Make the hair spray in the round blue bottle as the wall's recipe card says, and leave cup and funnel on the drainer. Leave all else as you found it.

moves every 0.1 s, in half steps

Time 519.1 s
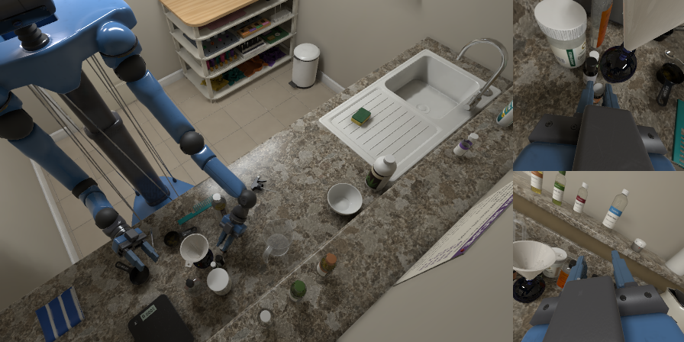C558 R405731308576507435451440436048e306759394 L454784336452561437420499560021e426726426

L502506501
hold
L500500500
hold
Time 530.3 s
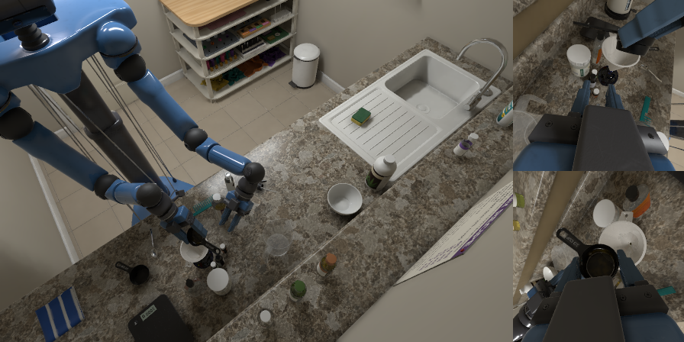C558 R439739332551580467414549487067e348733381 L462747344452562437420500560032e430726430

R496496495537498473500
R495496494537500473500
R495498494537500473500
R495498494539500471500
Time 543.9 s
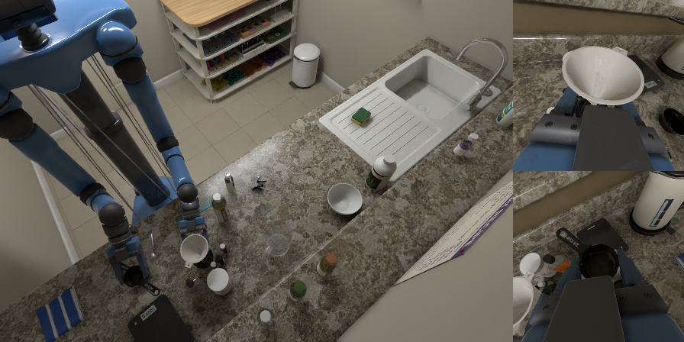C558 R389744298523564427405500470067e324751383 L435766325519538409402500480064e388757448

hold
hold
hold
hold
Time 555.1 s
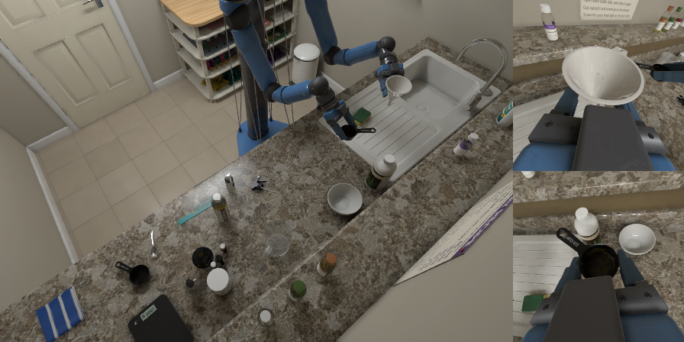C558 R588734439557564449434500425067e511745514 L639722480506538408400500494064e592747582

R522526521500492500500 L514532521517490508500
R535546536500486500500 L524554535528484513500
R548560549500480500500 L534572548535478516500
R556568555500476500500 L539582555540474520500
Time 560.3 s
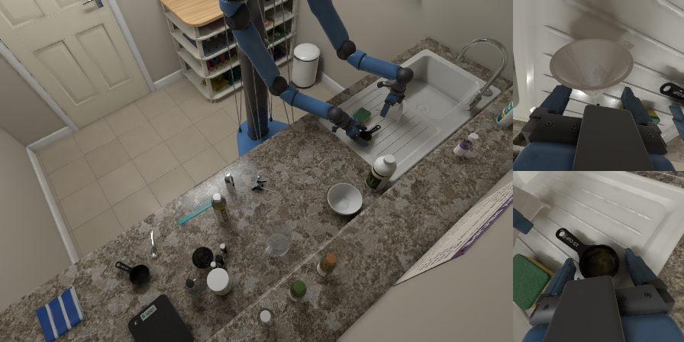C558 R630795481576564490488500401092e517747527 L666792523500600500433500426093e606735576

R479478502 L499466502
R464462505 L500442500
R454452508 L500422500
R461456505 L497416500498500499500
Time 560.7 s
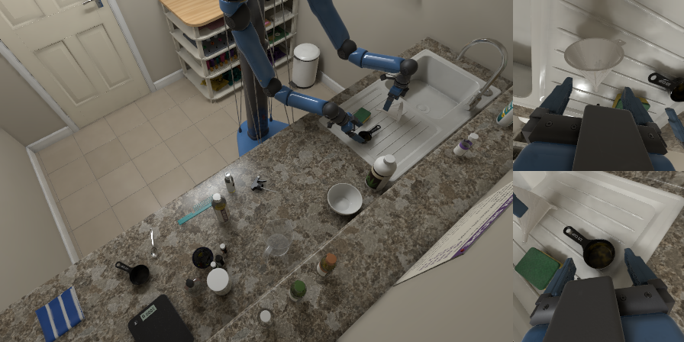C558 R623788481576564490487500401092e510751530 L666780523500600500433500426093e607734575

R475470504 L496424499495502496500
R489486502 L492448491484506488500
L484472485471510478500
L476488482465514474500
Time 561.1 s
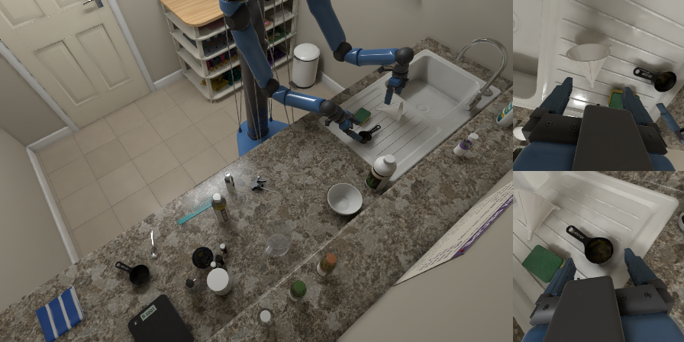C558 R619784482576564490487500401092e508753531 L663768520512598484429497430093e603739579

L474492481460516470500
L472492481458516469500
L470490480458516469500
L470490480457516467500
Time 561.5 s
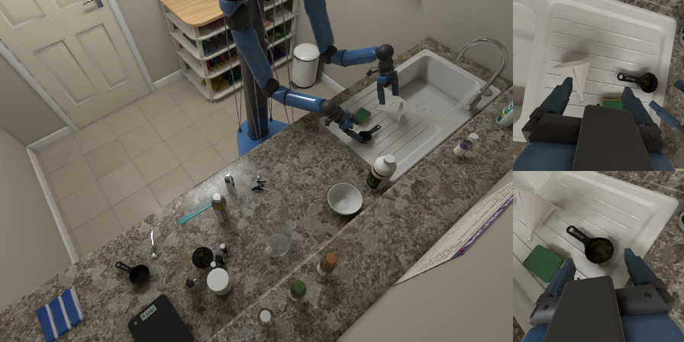C558 R619784482576564490488500401092e508753531 L657766516530583453420495441093e589752590

L472490481457516467500
L470490483458514469500
L472488484460514470500
L478490489468512476500
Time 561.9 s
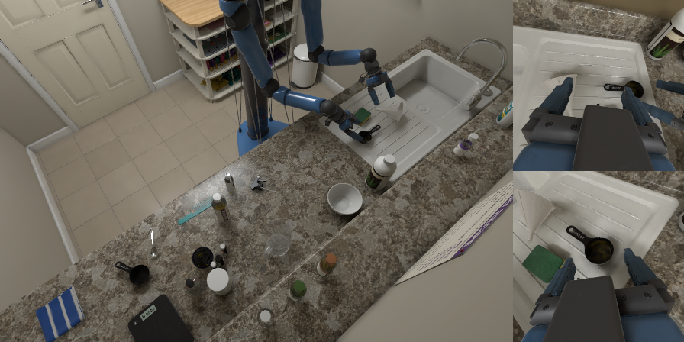C558 R619784482576564490488500401092e508753531 L651763513539560430413498450093e575760604

L485492494479506484500
L492496497490502493500
L498500499497502498500
hold
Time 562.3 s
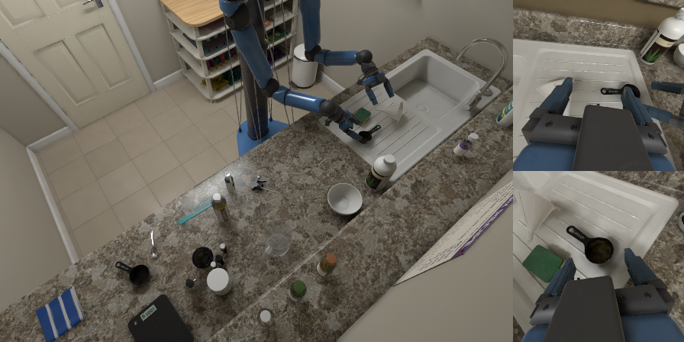C558 R619784482576564490487500401092e508753531 L649762512541550423412500453093e571761608

hold
hold
B498496500
B493489500
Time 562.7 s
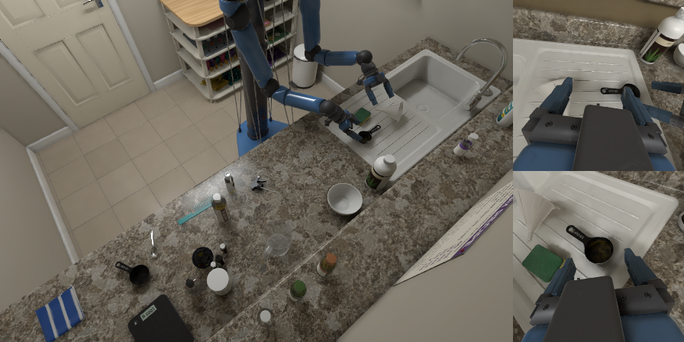C558 R619784482576564490487500401092e507753531 L649763512540550423412500453093e570761608

B488480499
B484473499
B481467499
B478462499
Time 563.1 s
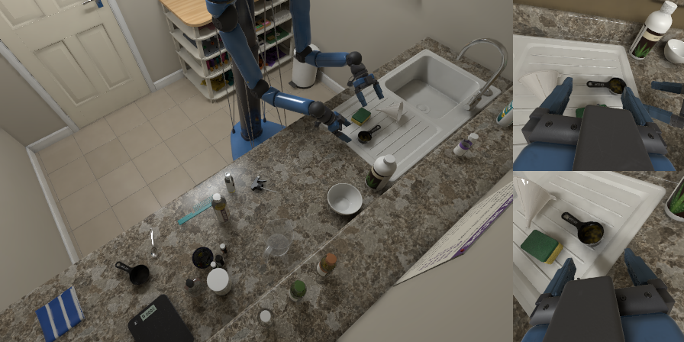C558 R603784479576564490487500401092e494753529 L633763509540550423411500453093e557761606

B476458499
B475457499
B475457498
B475458498
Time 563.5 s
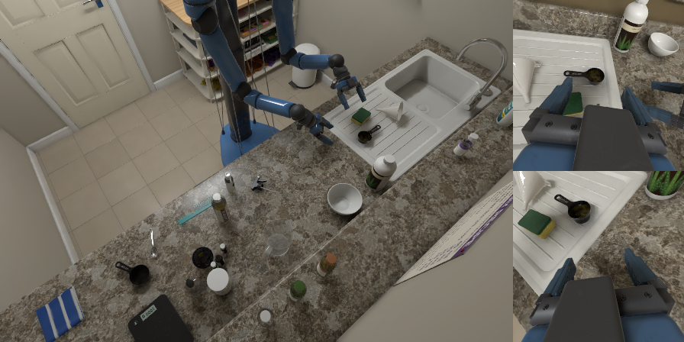C558 R581784476576564490487500401092e472753526 L611763505540550423411500454093e536761603

B477460499
B479465499
B483470499
L504502501 B487477499
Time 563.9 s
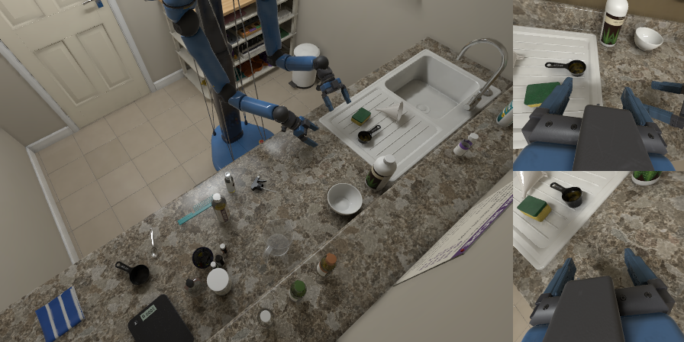C558 R563784473576564490486500401092e454753524 L593762503540550423411500454093e518761600

B491484500
B495493500
hold
hold
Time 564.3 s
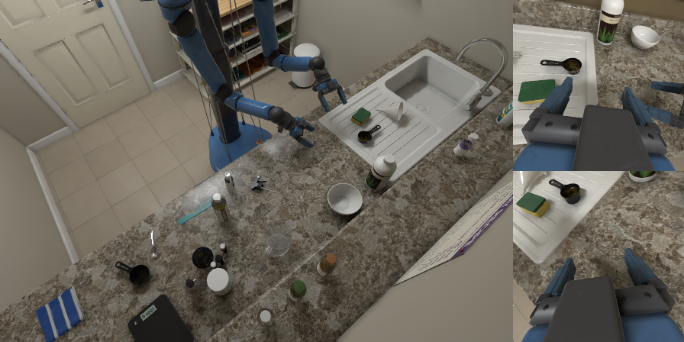C558 R560784473576564490486500401092e449753523 L590762502540550423411500454093e513761600

R490498490502502504500
R466494475503504510500
R439488458505508514500
R424484444506510519500
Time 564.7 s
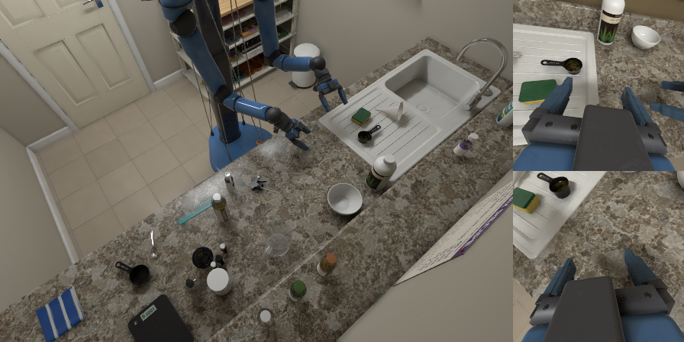C558 R551782466570570488482502402092e447753522 L590763502540550423411500454093e513761600

R417482437506510522500
R416482436508512523500
R415486437508512523500
R413490436508512523500
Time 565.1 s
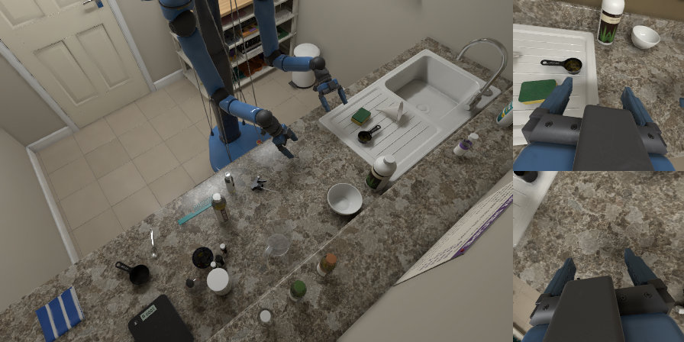C558 R532779452557581487473503404092e445752516 L590763503540550423411500454093e513761600

R411494435507512525500
R411498435507512525500
R411502435508512523500
R413504436508512523500
